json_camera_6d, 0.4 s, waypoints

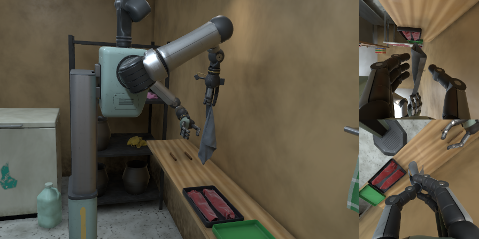R 150 -85 1529, -10 93 35, 30 -30 90, 0, tips 0 -6 144, 23 -3 144, 0 9 149, -23 0 144. L 75 85 1779, 27 55 -79, 95 -1 31, 40, tips 0 30 145, 23 -28 146, 0 -28 147, -23 -28 146. Base. Camera 691, 6 -97 -23
{"right": {"position": [0.150, -0.085, 1.529], "rotation": [-0.947, -0.200, 0.250, 0.302, -0.303, 0.904], "gripper": 0.000, "thumb": [0.000, -0.006, 0.144], "index": [0.023, -0.003, 0.144], "middle": [0.000, 0.009, 0.149], "ring": [-0.023, 0.000, 0.144]}, "left": {"position": [0.075, 0.085, 1.779], "rotation": [-0.163, 0.835, 0.526, 0.949, -0.013, 0.315], "gripper": 0.040, "thumb": [0.000, 0.030, 0.145], "index": [0.023, -0.028, 0.146], "middle": [0.000, -0.028, 0.147], "ring": [-0.023, -0.028, 0.146]}, "base": [0.000, 0.000, 0.000]}

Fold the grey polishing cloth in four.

{"right": {"position": [0.150, -0.085, 1.529], "rotation": [-0.947, -0.200, 0.250, 0.303, -0.303, 0.904], "gripper": 0.000, "thumb": [0.000, 0.002, 0.141], "index": [0.023, -0.003, 0.144], "middle": [0.000, -0.002, 0.145], "ring": [-0.023, 0.000, 0.145]}, "left": {"position": [0.082, 0.089, 1.757], "rotation": [-0.189, 0.817, 0.544, 0.930, -0.029, 0.366], "gripper": 0.036, "thumb": [0.000, 0.028, 0.145], "index": [0.023, -0.026, 0.146], "middle": [0.000, -0.026, 0.147], "ring": [-0.023, -0.027, 0.146]}, "base": [0.000, 0.000, 0.000]}
